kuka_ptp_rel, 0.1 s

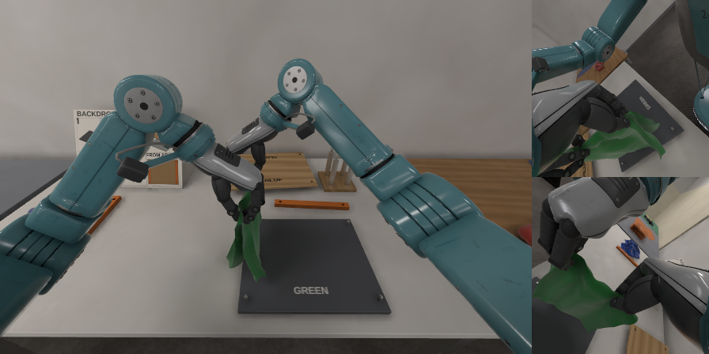R joints 90 1 -44 63 79 -93 -35, 556 42 238, 0 0 -100, 0 100 0, 0, tips 14 36 124, 17 51 125, 4 51 125. L joints 79 21 -40 106 88 -98 -14, 443 44 237, 0 0 -100, 0 100 0, 0, tips 15 -41 125, 22 -56 125, 4 -53 126. Torso joints 236. Base. Head 0 36. Camera 186 0 506, 81 0 -58, 0 -100 0

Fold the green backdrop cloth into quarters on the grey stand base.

R: GRIP(0.0)
SET_base({forward 0.0, left -0.3, turn_left 0.00})
